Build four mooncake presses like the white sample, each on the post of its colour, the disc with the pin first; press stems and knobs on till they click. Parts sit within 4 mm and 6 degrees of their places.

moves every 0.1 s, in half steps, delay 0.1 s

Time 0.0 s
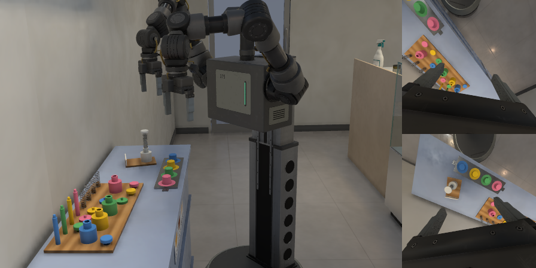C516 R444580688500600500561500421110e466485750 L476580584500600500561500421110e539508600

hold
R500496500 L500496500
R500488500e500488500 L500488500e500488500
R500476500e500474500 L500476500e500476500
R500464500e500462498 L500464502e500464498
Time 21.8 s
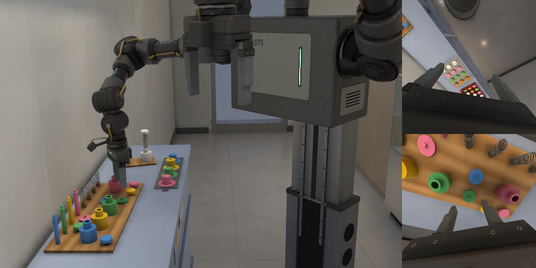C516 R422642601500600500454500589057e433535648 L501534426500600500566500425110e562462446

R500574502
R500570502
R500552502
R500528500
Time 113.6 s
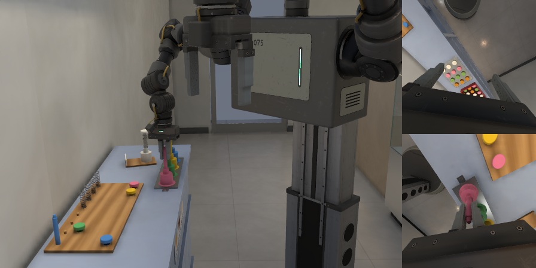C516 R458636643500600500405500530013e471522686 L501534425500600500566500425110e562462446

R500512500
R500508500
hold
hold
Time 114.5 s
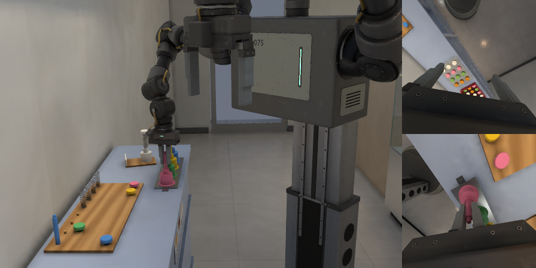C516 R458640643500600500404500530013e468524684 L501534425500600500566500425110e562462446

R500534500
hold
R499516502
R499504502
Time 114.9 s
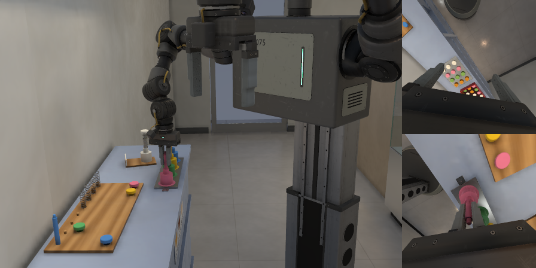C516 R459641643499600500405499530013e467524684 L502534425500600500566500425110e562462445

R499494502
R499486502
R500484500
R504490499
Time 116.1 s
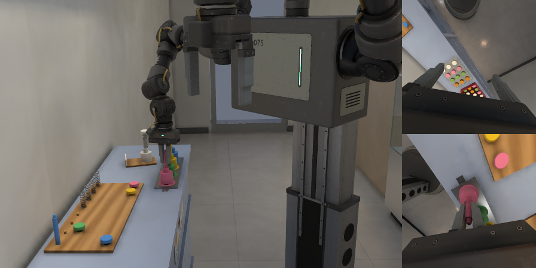C516 R459640643500600500405500530013e468524684 L501534425500600500566500425110e562462446

hold
hold
hold
hold
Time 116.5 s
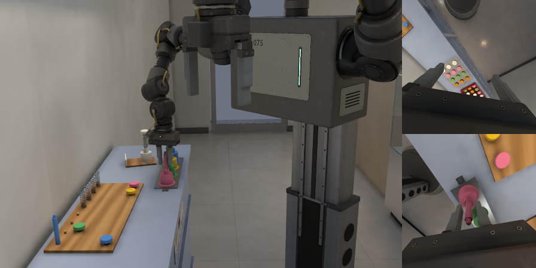C516 R458641643500600500405500530030e467524684 L501534425500600500566500425110e562462446

hold
hold
hold
R500468500
R500438500
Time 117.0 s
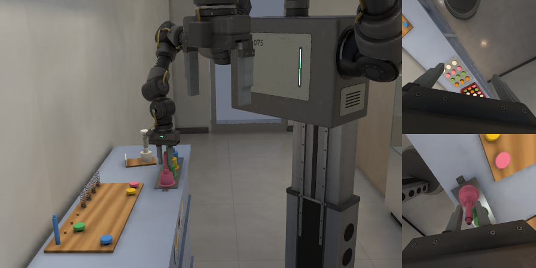C516 R459641643500600500405500530030e467524684 L501534425500600500566500425110e562462446

R502422500
R498424492
R476442460
R451464425
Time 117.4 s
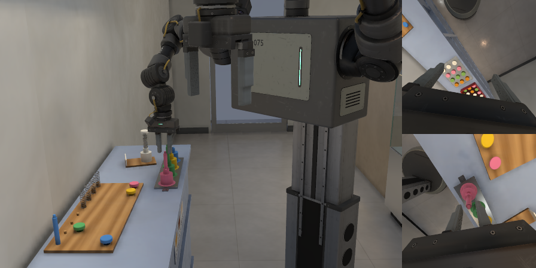C516 R458627642499600500405500530030e475518688 L501534425500600500566500425110e562462446

R433490399
R424506391
R423512385
R427512386
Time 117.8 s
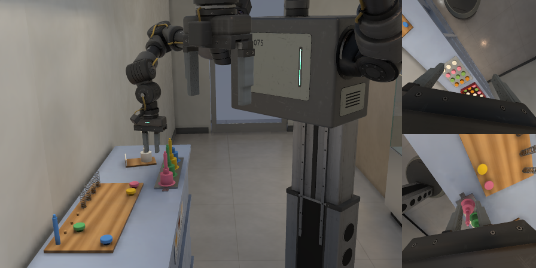C516 R446623624500600500404500530030e457525677 L501534425500600500566500425110e562462446

R430512387
R430512389e419534394
R428512390e429526392
R425512386
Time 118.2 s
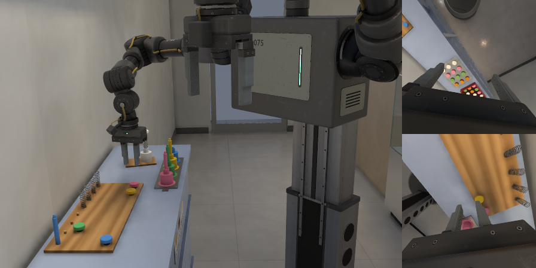C516 R431626601500600500405500530030e438535656 L501534425500600500566500425110e562462446

R428514388e446516387
R428512390e454502386
R428510390e461496382
R428510388e468500376
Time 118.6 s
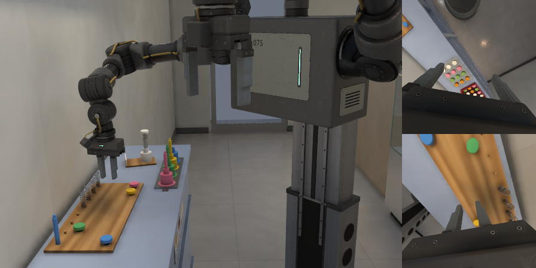C516 R416629578500600500405500530030e426538633 L501534425500600500566500425110e562462445

R428512388
R426512390
R426512390
R429514394
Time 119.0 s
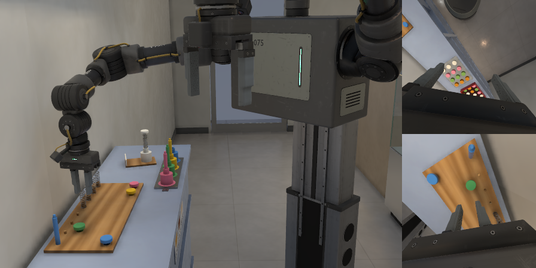C516 R400631554500600500405500530030e421539606 L501534425500600500566500425110e562462445

R443512407501500504500
R458508426501500506500
R476504459
hold
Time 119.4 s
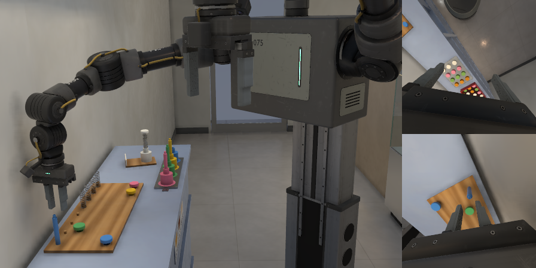C516 R388633534499600501405499530030e424541578 L501534425500600500566500425110e562462445

hold
hold
hold
hold
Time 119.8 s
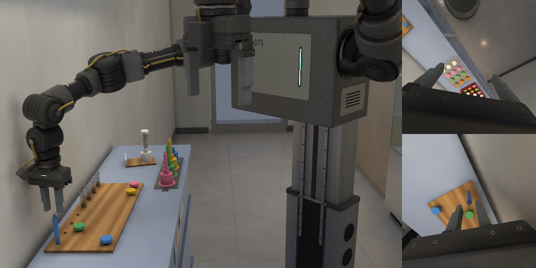C516 R387633533498600501405498530030e425542575 L501534425500600500566500425110e562462445

R501500498
R501502498
hold
hold
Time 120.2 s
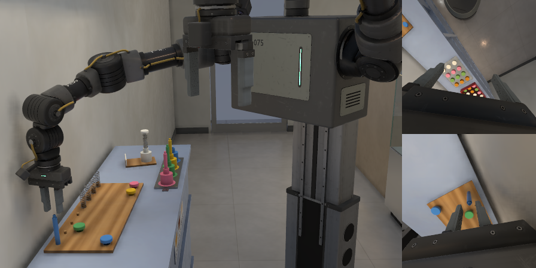C516 R387633533498600501405498530030e425542575 L501534425500600500566500425110e562462445

hold
hold
hold
R502514500
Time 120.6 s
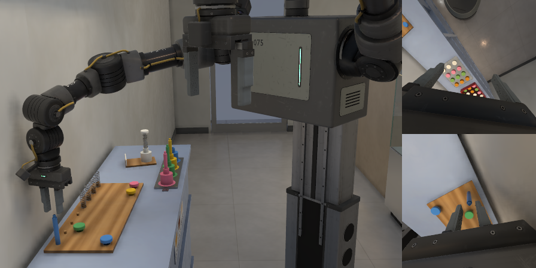C516 R387634533498600501405498530030e425542575 L501534425500600500566500425110e562462445

R502534500
R500560500
R496574501
R498560500500500502500
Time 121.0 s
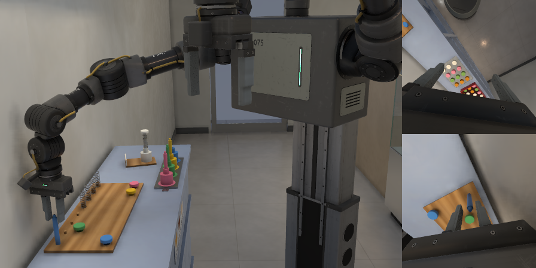C516 R387642533498600501405498530030e427546572 L501534425500600500566500425110e562462445

R500534498
R500512500
hold
hold
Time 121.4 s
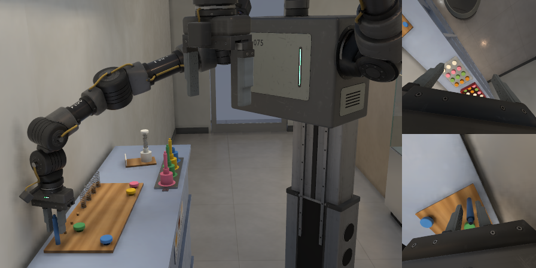C516 R387649533498600501405497530030e430552568 L501534425500600500566500425110e562462445

R500500500500500500477
hold
hold
hold
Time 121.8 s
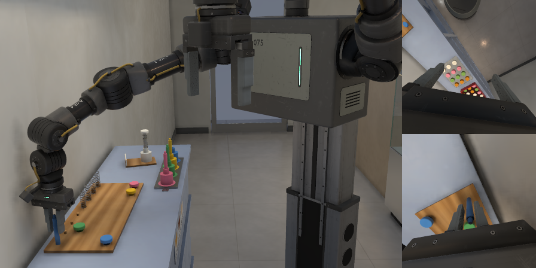C516 R387649533498600501405497530016e430552568 L501534425500600500566500425110e562462445

hold
R500498500
hold
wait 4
R500498502
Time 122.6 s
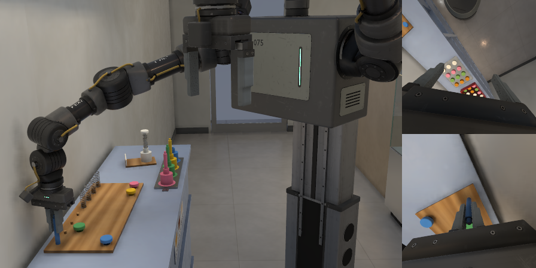C516 R387649533498600501405497530013e430552568 L501534425500600500566500425110e562462445

hold
hold
hold
R500466500
